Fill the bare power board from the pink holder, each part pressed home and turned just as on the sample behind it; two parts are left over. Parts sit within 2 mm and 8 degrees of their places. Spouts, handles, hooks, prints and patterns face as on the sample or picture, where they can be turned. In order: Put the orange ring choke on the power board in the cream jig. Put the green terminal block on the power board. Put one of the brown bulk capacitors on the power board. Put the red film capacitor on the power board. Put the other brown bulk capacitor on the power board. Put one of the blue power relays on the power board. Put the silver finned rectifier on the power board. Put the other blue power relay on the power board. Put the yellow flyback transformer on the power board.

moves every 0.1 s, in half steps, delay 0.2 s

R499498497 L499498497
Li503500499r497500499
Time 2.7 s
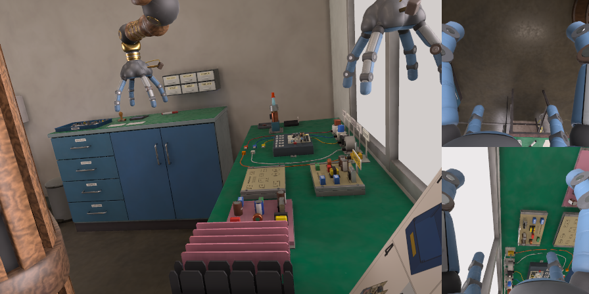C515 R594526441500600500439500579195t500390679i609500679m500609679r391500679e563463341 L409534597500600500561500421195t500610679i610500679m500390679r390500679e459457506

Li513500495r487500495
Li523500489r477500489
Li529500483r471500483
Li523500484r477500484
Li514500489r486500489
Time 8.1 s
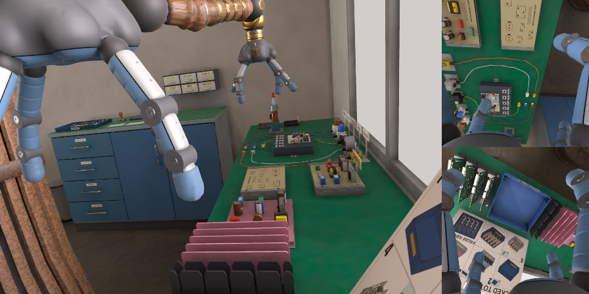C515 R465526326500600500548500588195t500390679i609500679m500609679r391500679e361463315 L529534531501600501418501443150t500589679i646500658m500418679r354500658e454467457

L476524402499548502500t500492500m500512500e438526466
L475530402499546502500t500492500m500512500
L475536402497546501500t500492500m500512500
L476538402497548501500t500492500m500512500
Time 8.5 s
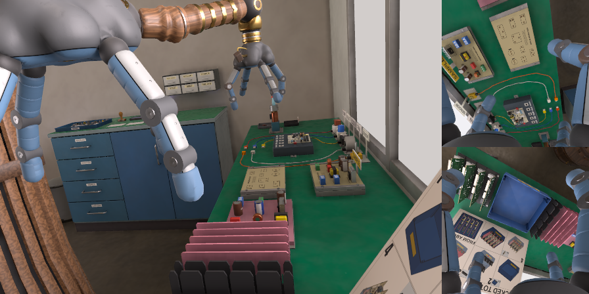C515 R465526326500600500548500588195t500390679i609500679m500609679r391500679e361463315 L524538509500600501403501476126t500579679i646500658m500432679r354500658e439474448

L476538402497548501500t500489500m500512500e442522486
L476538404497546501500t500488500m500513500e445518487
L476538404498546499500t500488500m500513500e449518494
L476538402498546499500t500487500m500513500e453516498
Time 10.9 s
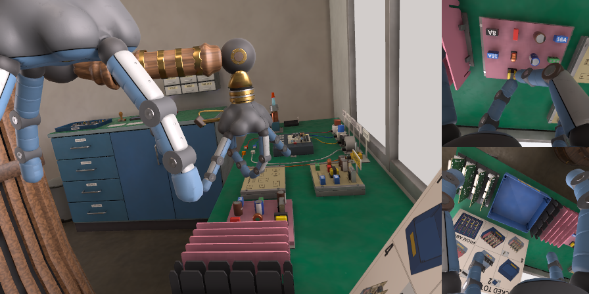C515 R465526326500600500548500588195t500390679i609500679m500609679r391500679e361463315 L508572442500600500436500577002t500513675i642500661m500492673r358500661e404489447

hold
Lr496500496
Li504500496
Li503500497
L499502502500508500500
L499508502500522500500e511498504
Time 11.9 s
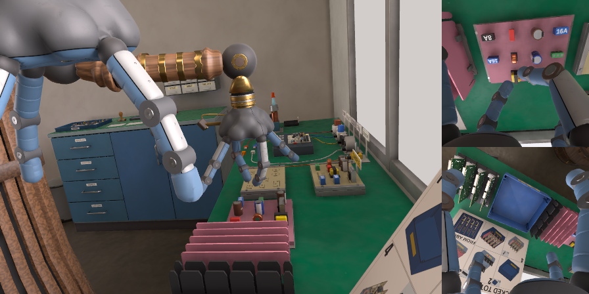C515 R465526326500600500548500588195t500390679i609500679m500609679r391500679e361463315 L509576442500600501456499590018t500519679i641500662m500481679r357500660e405490448

L502568501498568499500
L500552500498550499500i503500497
L500530500499530497500i503500497
L499512502i506500494
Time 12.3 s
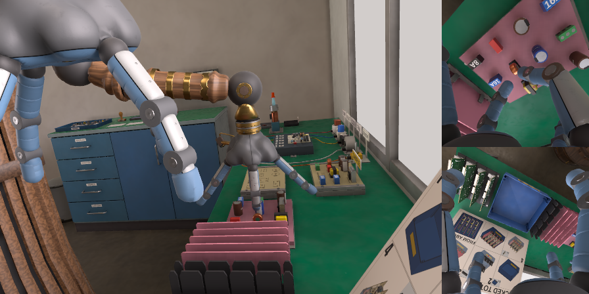C515 R465526326500600500548500588195t500390679i609500679m500609679r391500679e361463315 L509592441499600500509500600018t500519679i640500663m500481679r357500660e410492456

hold
hold
L497498501500500500500
L497502501
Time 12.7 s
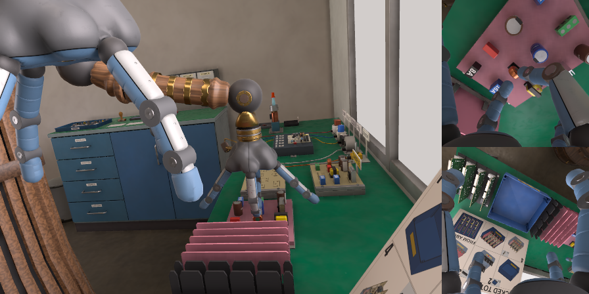C515 R465526326500600500548500588195t500390679i609500679m500609679r391500679e361463315 L510595441500600500518500598018t500519679i640500663m500481679r357500660e411493457

L497510501
L497518501
L497520501
L497518503t500495500m500505500r497500497
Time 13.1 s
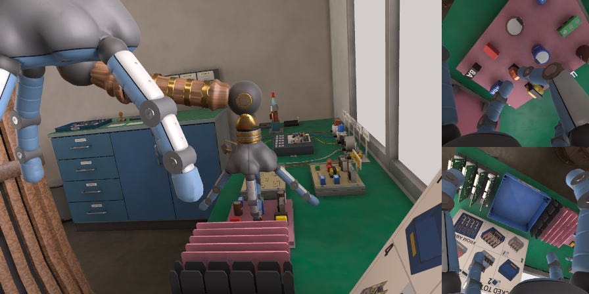C515 R465526326500600500548500588195t500390679i609500679m500609679r391500679e361463315 L509597441500600500518500598018t500519679i640500663m500481679r357500660e411493458

L499510504
L499504502t500495500m500506500
Lt500495500m500506500
Lt500492495i504500496m500513492r498500498
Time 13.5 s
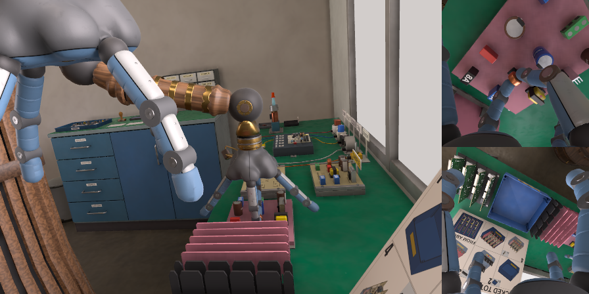C515 R465526326500600500548500588195t500390679i609500679m500609679r391500679e361463315 L509600441500600500518500598011t500515679i640500663m500484679r358500661e413492458

L497500503t500483489i501500499m500526482r501500501
L497492503t500476482i497500502m500535472r505500504
L499478504i495500504m500533474r507500505
L498462508498494499500t500476484i495500504m500534475r508500506
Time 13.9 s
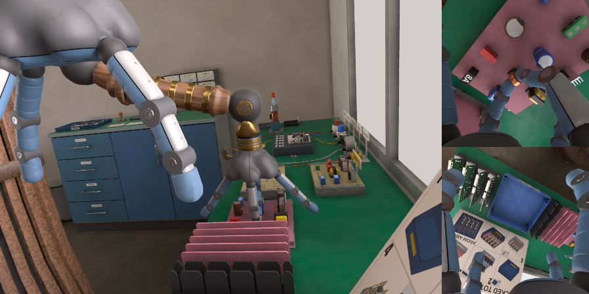C515 R465526326500600500548500588195t500390679i609500679m500609679r391500679e361463315 L509600441500600500518500598007t500513678i638500664m500487679r360500663e413492458

L499448510498486499500i497500502r508500506e491498489
L501448517500478500500t500477485i498500501r508500505
L503456524500468500500i498500501r505500503
L504472533499454502500i497500502r502500501
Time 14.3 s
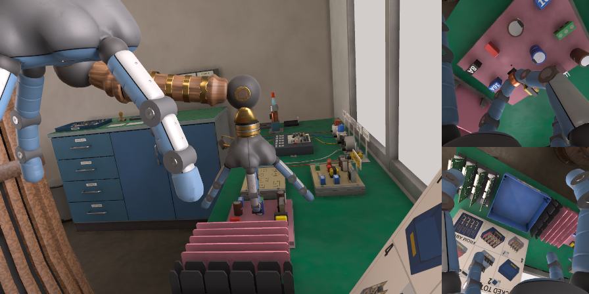C515 R465526326500600500548500588195t500390679i609500679m500609679r391500679e361463315 L510591442500600500511500599006t500512678i631500670m500487678r368500669e409493458

L506488540499442502500i495500503r504500502
L508498549500432500500e517486480
L507500557502422501500e518484476
L507498557500418500500i497500501r505500502e524484478
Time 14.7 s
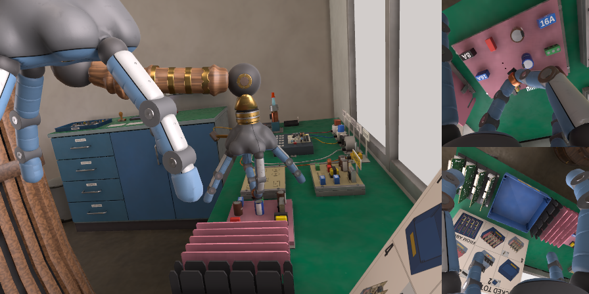C515 R465526326500600500548500588195t500390679i609500679m500609679r391500679e361463315 L511586450500600499472501596006t500513678i627500672m500487678r374500673e408493457

L508498559500416500500e526484479
L508498559502414501500i497500502r505500502e532480479
L508498561502412501500t500477484i495500502r505500502e533478481
L508498559500414500500e537476482
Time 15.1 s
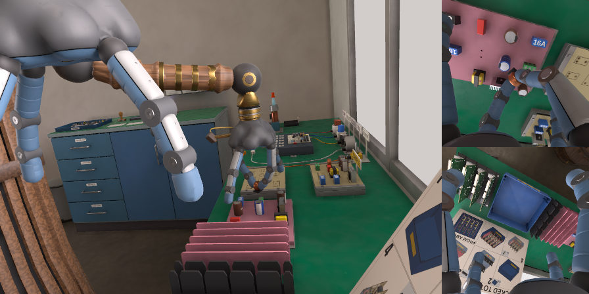C515 R465526326500600500548500588195t500390679i609500679m500609679r391500679e361463315 L513586463500600499420500560006t500513678i623500674m500487678r380500675e411490452

L508500561500414500500i498500501e541474484
L508498561502414501500i497500501e545474485
L508498559502414501500e547472490
L508498559502414501500e550472493
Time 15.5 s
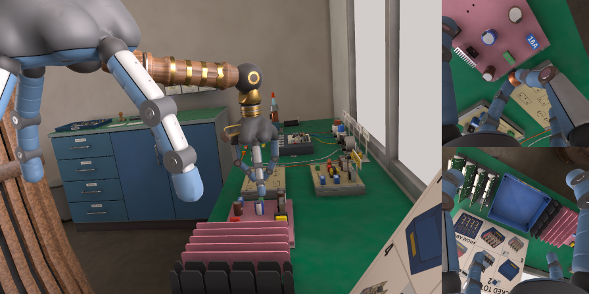C515 R465526326500600500548500588195t500390679i609500679m500609679r391500679e361463315 L515586476500600499400500496006t500513678i619500676m500487678r384500677e418485448

L508498561500414500500e551472497
L508498561501414498500e552472502
L508498561502414501500e555470505
L508498559502414501500e558470510
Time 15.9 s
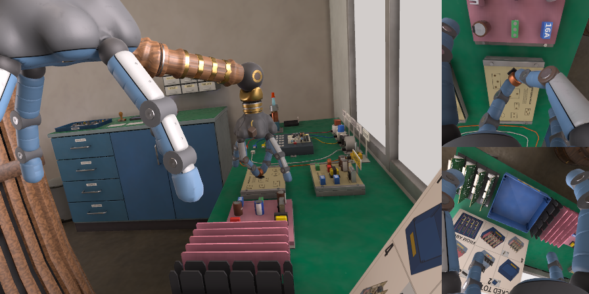C515 R465526326500600500548500588195t500390679i609500679m500609679r391500679e361463315 L517586489500600499425499434006t500513678i616500677m500487678r384500677e429479446

L508498559502412501500
L508498559500414500500
L508498561501414498500
L508496559503414499500e555470526
